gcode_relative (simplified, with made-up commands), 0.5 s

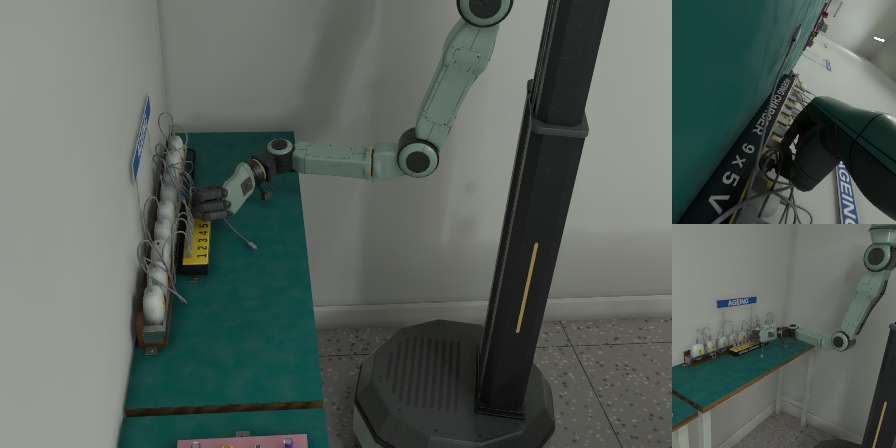R 698 195 68, 94 27 -20, -27 96 3, 0, tips 21 48 128, 25 65 131, 8 53 84, -13 50 74. Base. Camera 146 1732 1114, 11 -82 -56, -99 -15 4

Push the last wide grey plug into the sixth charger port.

G91 G1 X-0.3 Y0.2 Z12.1 A-0.2 B-0.1 C0.1 S0.4
M100 (thumb) -0.2 -9.6 2.0
M100 (index) -1.9 13.5 2.6
M100 (middle) 0.1 -0.3 3.2
M100 (ring) 0.0 -1.3 5.2
